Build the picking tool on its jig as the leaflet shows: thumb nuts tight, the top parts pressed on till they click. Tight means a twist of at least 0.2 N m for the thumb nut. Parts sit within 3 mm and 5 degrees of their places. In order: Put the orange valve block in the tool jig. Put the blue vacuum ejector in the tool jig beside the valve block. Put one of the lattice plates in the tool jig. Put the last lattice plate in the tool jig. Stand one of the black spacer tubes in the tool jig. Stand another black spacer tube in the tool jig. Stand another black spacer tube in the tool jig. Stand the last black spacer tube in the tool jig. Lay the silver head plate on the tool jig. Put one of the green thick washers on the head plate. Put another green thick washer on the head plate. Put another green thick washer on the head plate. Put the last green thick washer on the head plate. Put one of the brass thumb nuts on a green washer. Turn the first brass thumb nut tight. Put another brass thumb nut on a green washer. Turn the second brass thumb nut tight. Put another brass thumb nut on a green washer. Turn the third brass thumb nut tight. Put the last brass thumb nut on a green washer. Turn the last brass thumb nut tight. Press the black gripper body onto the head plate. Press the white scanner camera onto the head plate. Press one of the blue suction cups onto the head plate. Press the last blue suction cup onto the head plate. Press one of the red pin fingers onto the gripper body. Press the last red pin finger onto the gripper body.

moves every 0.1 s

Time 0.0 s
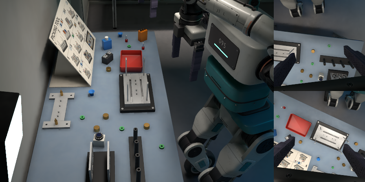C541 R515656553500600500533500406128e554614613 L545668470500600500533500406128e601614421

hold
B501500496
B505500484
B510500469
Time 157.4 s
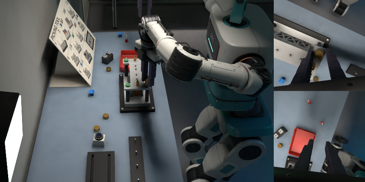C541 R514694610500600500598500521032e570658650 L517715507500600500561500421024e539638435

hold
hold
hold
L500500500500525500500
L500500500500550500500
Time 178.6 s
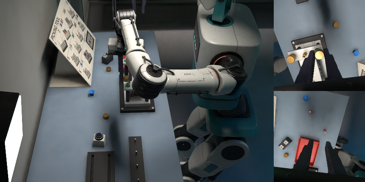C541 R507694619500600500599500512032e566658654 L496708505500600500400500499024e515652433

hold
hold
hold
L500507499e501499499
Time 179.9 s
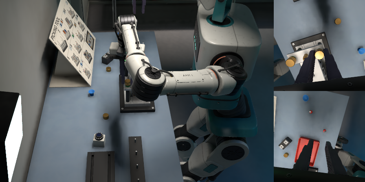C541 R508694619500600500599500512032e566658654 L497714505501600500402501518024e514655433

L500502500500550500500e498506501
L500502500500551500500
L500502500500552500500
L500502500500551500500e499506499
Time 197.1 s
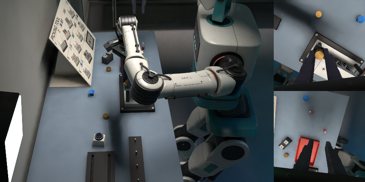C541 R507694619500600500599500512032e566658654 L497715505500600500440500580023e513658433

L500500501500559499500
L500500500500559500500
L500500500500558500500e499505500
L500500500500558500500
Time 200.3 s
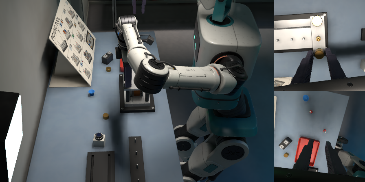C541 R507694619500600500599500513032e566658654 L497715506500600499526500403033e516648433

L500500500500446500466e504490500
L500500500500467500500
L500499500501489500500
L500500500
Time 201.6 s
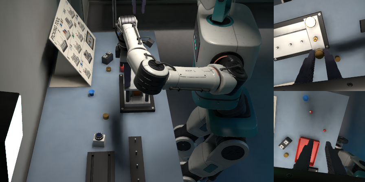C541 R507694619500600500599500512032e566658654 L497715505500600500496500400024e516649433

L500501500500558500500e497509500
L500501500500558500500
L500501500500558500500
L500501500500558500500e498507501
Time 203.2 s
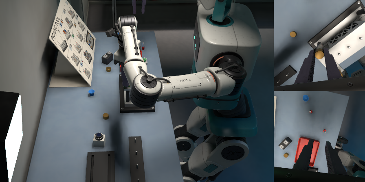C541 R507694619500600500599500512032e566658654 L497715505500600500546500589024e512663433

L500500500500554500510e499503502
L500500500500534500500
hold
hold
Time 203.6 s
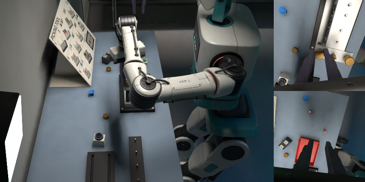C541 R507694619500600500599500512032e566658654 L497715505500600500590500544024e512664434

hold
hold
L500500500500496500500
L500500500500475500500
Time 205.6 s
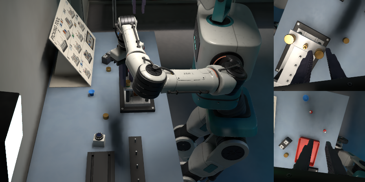C541 R507694619500600500599500512032e566658654 L497715506500600500432500427034e515652433

L500500500500446500466e503491500
L500499500500467500500
L500500500500489500500
hold
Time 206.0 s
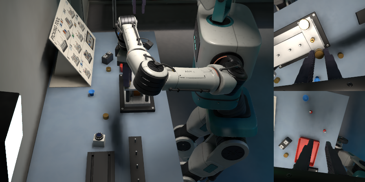C541 R507694619500600500599500512032e566658654 L497715505500600500477500403024e516649433

hold
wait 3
L500501500500524500500
L500501500500548500500
L500501500500556500500e498507499
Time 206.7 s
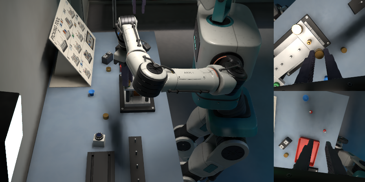C541 R507694619500600500599500512032e566658654 L497715505500600500445500417024e515652433

L500501500500557500500
L500501500500557500500
L500501500500556500500
L500501500500556500500e498507501
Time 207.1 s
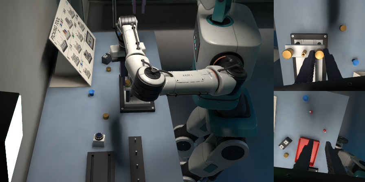C541 R507694619500600500599500512032e566658654 L497715505500600500401500489024e514655433

L500501500500557500500
L500501500500557500500
L500501500500556500500e499505500
L500501500500556500500
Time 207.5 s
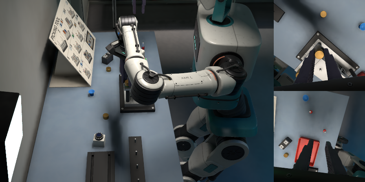C541 R507694619500600500599500512032e566658654 L497715505500600500420500560024e513658433

L500501500500557500500
L500500500500557500500
L500500500500556500500e499504501
L500500500500556500500
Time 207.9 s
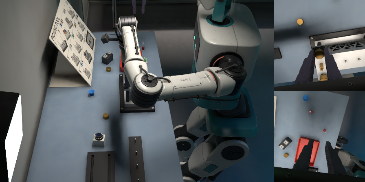C541 R507694619500600500599500512032e566658654 L497715505500600500505500600024e513661433

L500500500500557500500
L500500500500558500500e499504501
L500500500500554500500
L500500500500533500500
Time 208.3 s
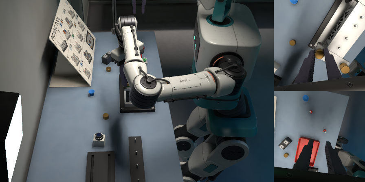C541 R507694619500600500599500512032e566658654 L497715505500600500572500570024e512663433

L500500500500512500500
hold
hold
L500500500500501500510
hold
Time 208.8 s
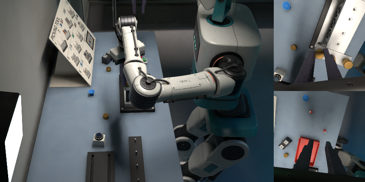C541 R507694619500600500599500512032e566658654 L497715505500600500584500555024e512664434

hold
hold
L500498500
L499484500500499500500
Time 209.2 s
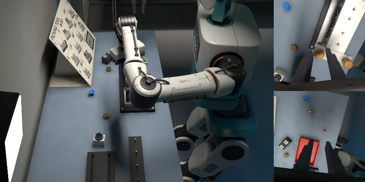C541 R507694619500600500599500512032e566658654 L497715505500600500584500554034e512663434

L496470498500496500514e502482502
L484473489500492500500e506476496
L471487479500488500500e507486490
L466508475500486500500e505501488
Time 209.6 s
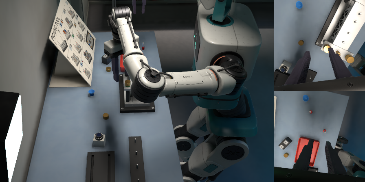C541 R508694619500600500599500512032e566658654 L490704501500600500577500564048e514656432

L467526477500486500500
L472537481500486500500
L478542485500486501500
L484546489500486501500
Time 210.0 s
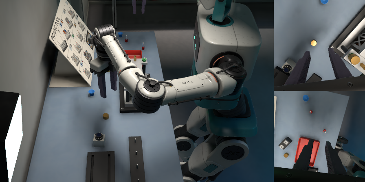C541 R507694619500600500599500512032e566658654 L478719492501600500561499579048e515663428

L490547492500487501500
L494540496500489501500e500515498
L497531498500492501500e500510499
L499517500500496500500
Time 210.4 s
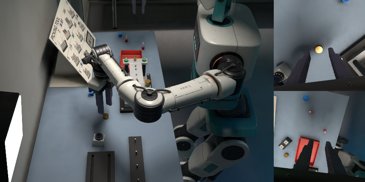C541 R507694619500600500599500512032e566658654 L474737490500600500547500588048e515671426

hold
hold
hold
L501509499
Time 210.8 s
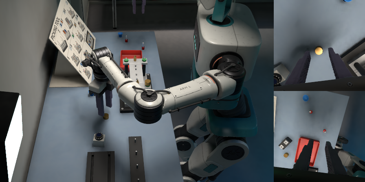C541 R507694619500600500599500512032e566658654 L474739490500600500546500589048e515672426

L501518499
L501520499500499500500
L500516499
L500509500
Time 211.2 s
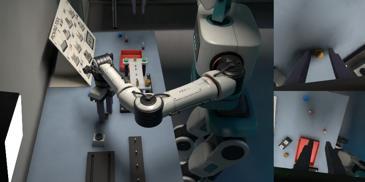C541 R507694619500600500599500512032e566658654 L475747489500600500545500589048e515675426

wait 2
L500500500500500500460
L500500500500500500460
L500500500500500500460
L500500500500500500460
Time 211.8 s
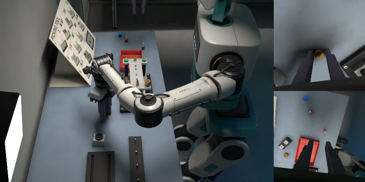C541 R507694619500600500599500512032e566658654 L475747489500600500545500589024e515676426

L500500500500500500476
hold
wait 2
L501481501
L502462503
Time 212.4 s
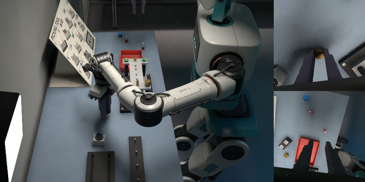C541 R507694619500600500599500512032e566658654 L475741490500600500545500589024e515674426

L505452508e499476503
L508451513
L512453519500497500500
L516458524500491500500
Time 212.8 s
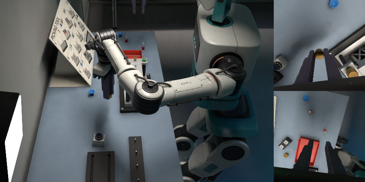C541 R507694619500600500599500512032e566658654 L479720496500600500542500591024e514664429

L518467526499479500500
L517475527500468499500e495481520
L518480528500463499500e496483519
L519483529500462500500e496484522
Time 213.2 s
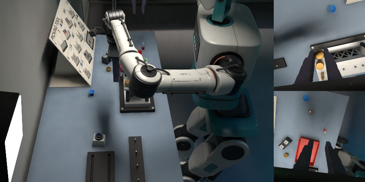C541 R507694619500600500599500512032e566658654 L486710507500600500502500600024e512656438

L520487530500463500500e497485522
L520489531501463500500e498486523
L520491531501463500500e498488524
L520494532500462500500e499487526
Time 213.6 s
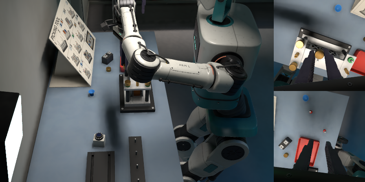C541 R507694619500600500599500512032e566658654 L496705522500600500441500581024e511650448

L521496532500462500500e500487527
L521498532501463500500e502487526
L521500533501463500500
L521501533501462500500
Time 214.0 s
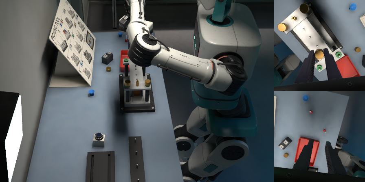C541 R507694619500600500599500512032e566658654 L506704537500600500406500535024e511644461

L521503532500462500500
L520506530500464499500e506491528
L516508525501469500500
L512509519501476500500
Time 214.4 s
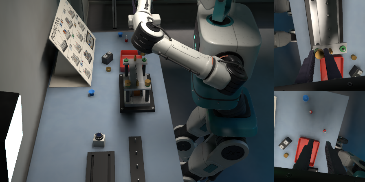C541 R507694619500600500599500512032e566658654 L514707549500600499401500485024e513640473

L507506510501487500500
hold
hold
hold
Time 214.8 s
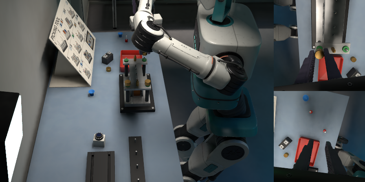C541 R507694619500600500599500513032e566658654 L515708551500600500402500478024e514640476

L500507500
L500514500
L500514500
L500511500
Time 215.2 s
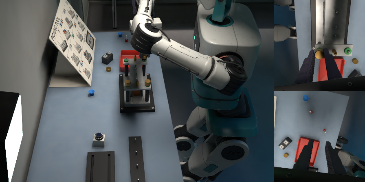C541 R507694619500600500599500512032e566658654 L515713551500600500402500478024e513643476

L500506500500499500500
hold
hold
L500502500500522500500e499503500
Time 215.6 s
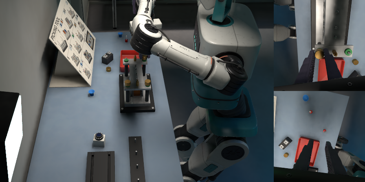C541 R507694619500600500599500512032e566658654 L515714551500600500402500482024e513643476

L500502500500544500500
L500502500500551500500
L500502500500552500500e496510501
L500502500500553500500
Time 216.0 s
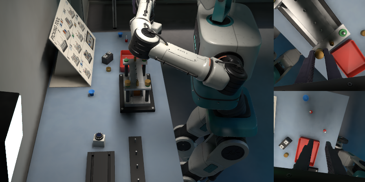C541 R507694619500600500599500512032e566658654 L515714551500600500412500547024e511647476

L500502500500553500500
L500501500500552500500e498508502
L500501500500552500500
L500501500500552500500
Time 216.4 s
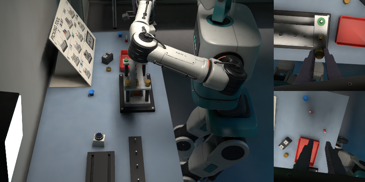C541 R507694619500600500599500512032e566658654 L514714551500600500482500598024e510651476

L500501500500552500500
L500501500500552500500e498508501
L500501500500552500500
L500501500500552500500e499505501
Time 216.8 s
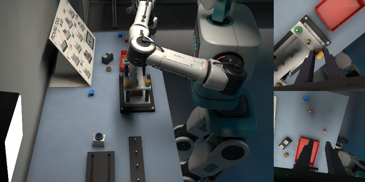C541 R507694619500600500599500512032e566658654 L514714551500600500558500581024e509655476

L500501500500552500500
L500501500500551500500
L500501500500547500510
L500501500500529500500
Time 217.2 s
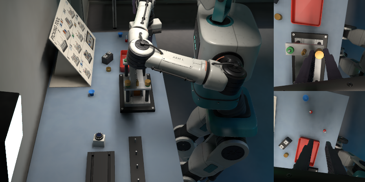C541 R507694619500600500599500512032e566658654 L515714551500600500597500523027e508658477

L500501500500510500500
hold
L500500500500496500500
L500500500500475500500e501493499
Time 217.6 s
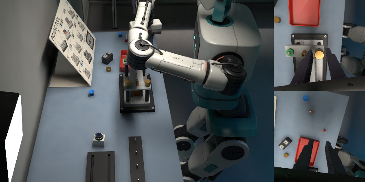C541 R507694619500600500599500512032e566658654 L515714551500600500596500527034e508659477

L500500500500453500500
L500500499500443500500
L500500500500442500500e502491499
L500500500500442500500
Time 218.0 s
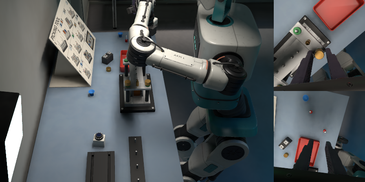C541 R507694619500600500599500512032e566658654 L514714551500600500543500590034e509655476

L500500500500442500500
L500500500500442500500e502491499
L500500500500442500500
L500499500500442500500e503489500
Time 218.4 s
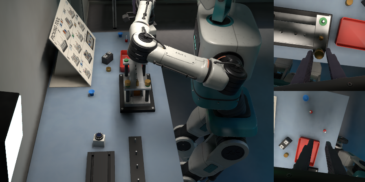C541 R507694619500600500599500512032e566658654 L515714551500600500456500590034e510652476

L500500500500442500500
L500500500500442500500e504488500
L500500499500442500500
L500499500500442500500
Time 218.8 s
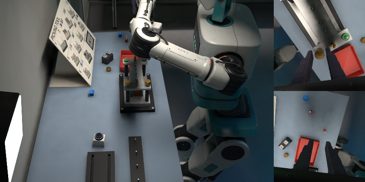C541 R507694619500600500599500512032e566658654 L515714551499600500402499522034e511646476

L500500500500442499500e505488501
L500500501500442499500
L500500500500442500500e506486501
L500500500500442500500
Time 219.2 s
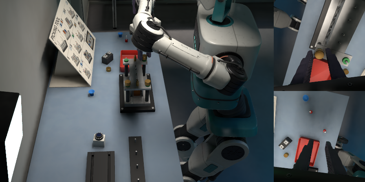C541 R507694619500600500599500512032e566658654 L515714551500600500415500447034e514641476

L500500500500442500500e507486501
L500500500500442500500
L500500500500442500500e509484502
L500500500500442500500
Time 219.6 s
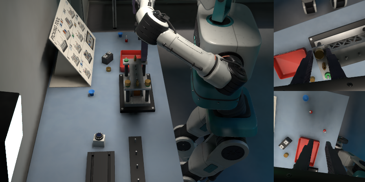C541 R507694619500600500599500512032e566658654 L514714551500600500500500400034e517634477

L500500500500446500466
L500500500500467500500
hold
L500500500500499500500
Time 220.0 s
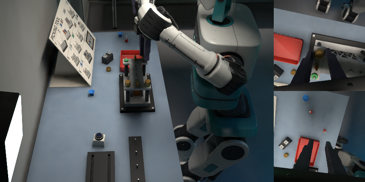C541 R507694619500600500599500512032e566658654 L514714551500600500540500408034e519631478

hold
hold
hold
hold
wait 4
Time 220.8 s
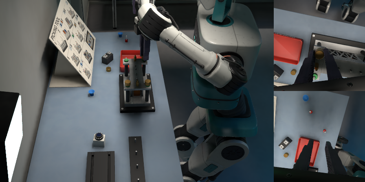C541 R507694619500600500599500512032e566658654 L515714551500600499540499408024e519631478

L500500500501525500500e497504498
L500500500501550500500
L500500500500557500500
L500500500500557500500e491515498
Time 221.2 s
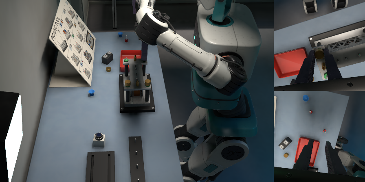C541 R507694619500600500599500512032e566658654 L515714551500600500481500402024e516636477

L500500500500558500500
L500500500500558500500e493513498
L500500500500558500500
L500500500500558500500e494513499
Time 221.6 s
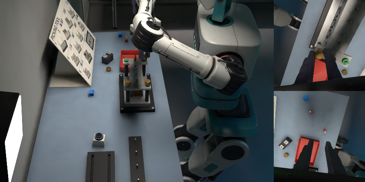C541 R507694619500600500599500512032e566658654 L515714551500600500412500453024e513642476

L500500500500558499500
L500500500500558500500e496511501
L500500500500558500500
L500500500500558500500
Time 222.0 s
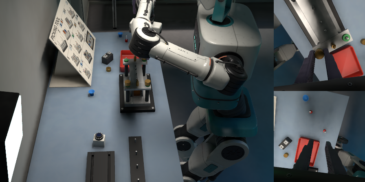C541 R507694619500600500599500512032e566658654 L515714551500600500408500540024e511647476

L500500500500558500500e497510501
L500500500500558500500
L500500500500558500500
L500500500500558500500e498508501
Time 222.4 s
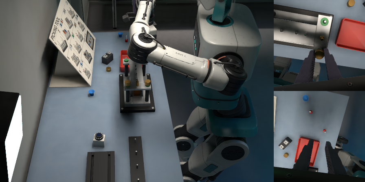C541 R507694619500600500599500512032e566658654 L515714551500600500463500593024e510653476

L500500500500558500500
L500500500500559500500
L500500500500559500500e499505503
L500500500500558500500
